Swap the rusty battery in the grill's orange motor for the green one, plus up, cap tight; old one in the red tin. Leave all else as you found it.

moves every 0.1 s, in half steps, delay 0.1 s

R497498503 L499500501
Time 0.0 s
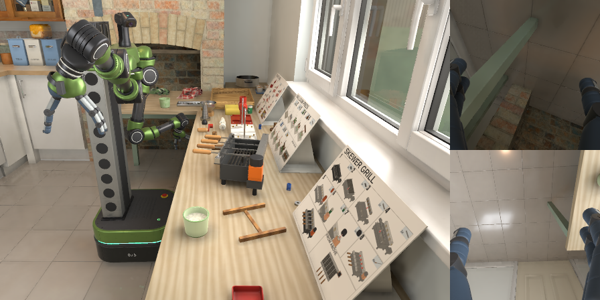C523 R403572451500600500600500507126t500425646i512574647m488574647e405540533 L428718781531588537406533500126t500575645i512426647m488426647e359672709

E509504
E532514
E565528
E598542
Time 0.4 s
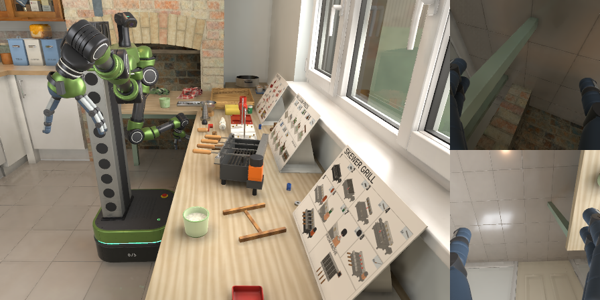C523 R403572451500600500600500507126t500425646i512574647m488574647e405540533 L428718781531588537406533500126t500575645i512426647m488426647e359672709

E623552
E634557
E630556
E611548
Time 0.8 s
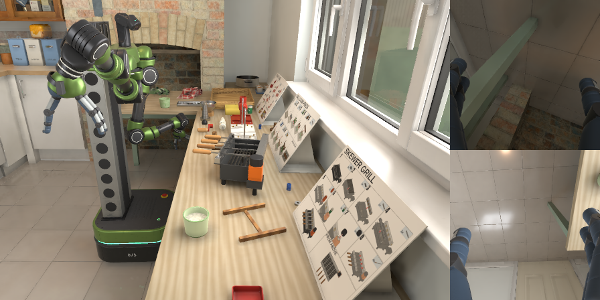C523 R403572451500600500600500507126t500425646i512574647m488574647e405540533 L428718781531588537406533500126t500575645i512426647m488426647e359672709

E580535
E546520
hold
hold
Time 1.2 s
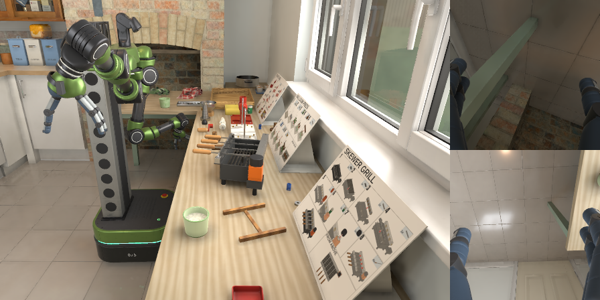C523 R403572451500600500600500507126t500425646i512574647m488574647e405540533 L428718781531588537406533500126t500575645i512426647m488426647e359672709

hold
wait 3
Lt500493500i500507500m500507500
L500498500t500488500i500512500m500512500
Lt500488500i500512500m500512500
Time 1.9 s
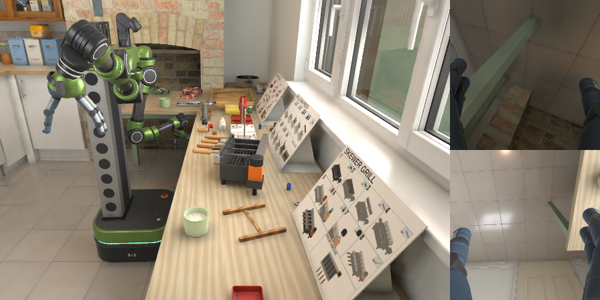C523 R403572451500600501600500507126t500425646i512574647m488574647e405540533 L428718781531588537406533500126t500574646i512427647m488427647e359672709

Lt500489500i500511500m500511500
Lt500489500i500511500m500511500
Lt500489500i500511500m500511500
Lt500489500i500511500m500511500
